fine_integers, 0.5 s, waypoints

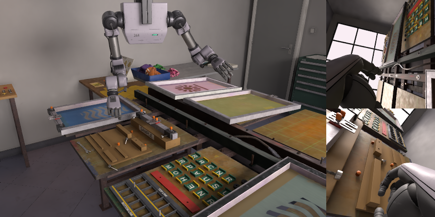R 377 -241 64, -1 0 -100, 100 1 -1, 10, tips 15 29 108, 22 64 110, 5 43 74, -11 40 66, -27 38 59. L 427 413 282, 42 53 -74, -90 36 -26, 96, tips 15 12 123, 26 -105 124, 5 -106 125, -16 -106 122, -40 -102 103. Base. Camera 1779 -321 668, -90 23 -36, 25 97 0
37697,-24082,6421,-22043,-22351,103,1039,1543,2852,10830,2246,6446,10985,500,4336,7407,-1130,3993,6573,-2704,3757,5923,42678,41329,28195,-14440,19316,2362,9600,1503,1199,12309,2592,-10544,12443,500,-10620,12530,-1612,-10634,12168,-3973,-10203,10318,0,0,0

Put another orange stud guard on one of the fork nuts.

44595,-17972,6144,-12052,-28985,13,1051,1554,2842,10830,2271,6449,10982,500,4396,7334,-1135,4005,6567,-2731,3750,5932,42686,41333,28198,-14442,19322,2357,9600,1500,1195,12309,2592,-10540,12444,500,-10617,12531,-1612,-10633,12168,-3972,-10201,10319,2,-1,0
